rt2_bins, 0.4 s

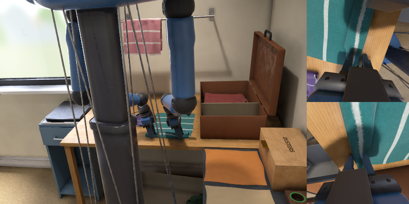R 326 -127 777, 9 -25 -97, 98 21 3, 30. L 298 29 778, 8 -18 -98, -98 -21 -4, 30. Base. Camera -895 -507 1516, 85 37 -38, 37 -93 -8

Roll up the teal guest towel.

0 128 128 128 128 126 128 189 128 128 128 128 127 128 181 128 128 128
